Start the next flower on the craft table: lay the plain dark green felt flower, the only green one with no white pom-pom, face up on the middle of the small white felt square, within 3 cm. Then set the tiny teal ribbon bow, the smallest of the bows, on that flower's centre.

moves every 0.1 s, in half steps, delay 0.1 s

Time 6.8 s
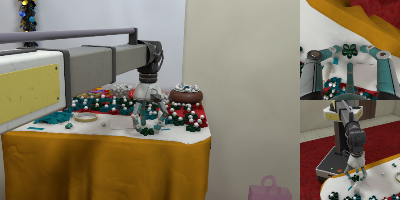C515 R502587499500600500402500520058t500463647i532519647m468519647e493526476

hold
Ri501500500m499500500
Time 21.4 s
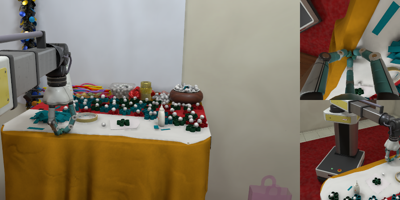C515 R430588493500600500523500597018t500484647i515509647m485509646e430527468

Rt500505500i496498500m504498500
Rt500501500i499500500m501500500
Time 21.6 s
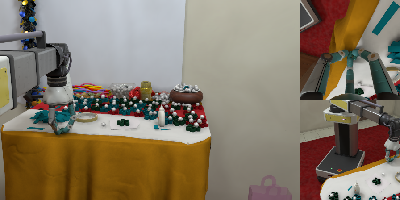C515 R430588493500600500523500597013t500487647i513508647m487508647e430527468

Rt500503498i496498498m504498498
hold
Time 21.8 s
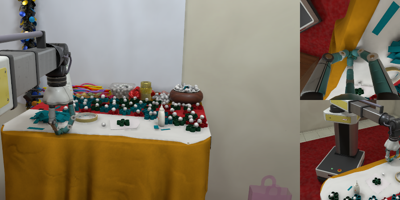C515 R430588493500600500523500597012t500488647i513508647m487508647e430527468

hold
Rm503498498
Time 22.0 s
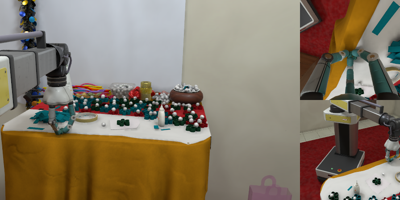C515 R430588493500600500523500597011t500488647i512507647m488508647e430527468

hold
hold
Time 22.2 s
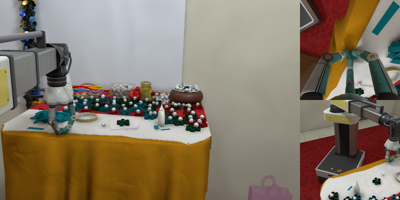C515 R430588493500600500523500597011t500488646i512507647m488508646e430527468

hold
hold
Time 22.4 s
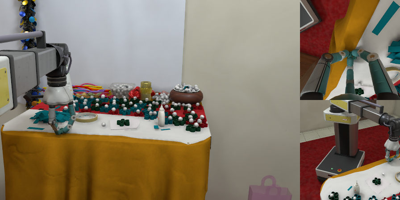C515 R430588493500600500523500597011t500488646i512507647m488508646e430527468

R500498500e500490500
R500482500e500474500
R500466500e500460500
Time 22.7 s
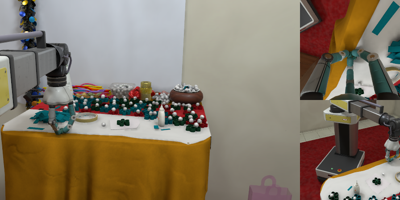C515 R430587493500600500523500597011t500488646i512507647m488508646e430527468

R500458500e500454500
R500462500e500454500
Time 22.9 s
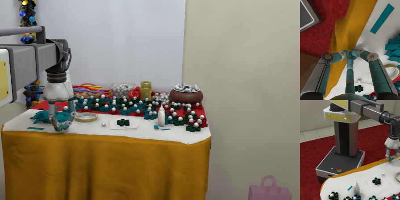C515 R430582493500600500523500597011t500489646i512507647m488508646e430520468

R500476500e500468500
hold
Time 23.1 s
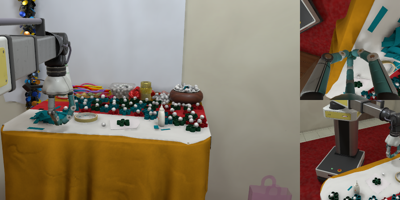C515 R430579493500600500523500597011t500489646i512507647m488508646e430518468

R500506500
hold
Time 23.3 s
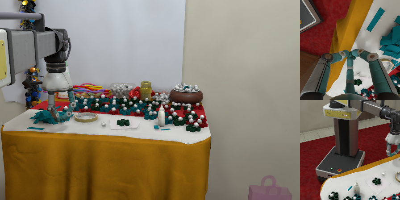C515 R430577493500600500523500597011t500489646i512507647m488507646e430516468

hold
R509508504
R522508510
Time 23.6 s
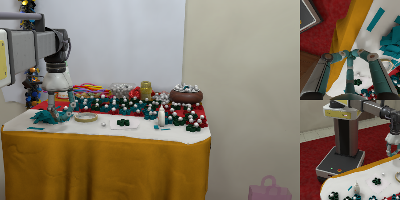C515 R430577493500600500523500597011t500489646i512507647m488507646e430516468

R546508521
R565508531
